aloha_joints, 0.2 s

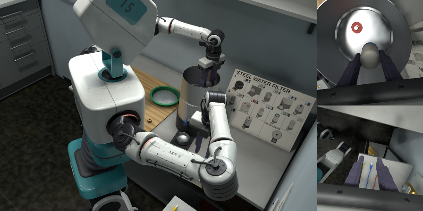R joints 129 63 -115 130 -71 88 -151, 331 -254 273, 0 0 -100, 54 -84 0, 32. L joints 109 14 -105 65 -69 88 152, 554 83 283, 0 -2 -100, 97 24 0, 47. Torso joints 383. Base. Camera -147 -803 1119, 34 67 -66, 91 -41 5
[1.896, 0.253, -1.828, 1.142, -1.205, 1.537, 2.654, 0.36, 2.247, 1.104, -2.007, 2.264, -1.232, 1.531, -2.628, 0.25, 0.383, 0.000, 0.000, 0.000]

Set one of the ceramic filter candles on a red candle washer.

[1.889, 0.241, -1.834, 1.120, -1.211, 1.542, 2.643, 0.29, 2.246, 1.102, -2.007, 2.261, -1.231, 1.531, -2.630, 0.25, 0.383, 0.000, 0.000, 0.000]
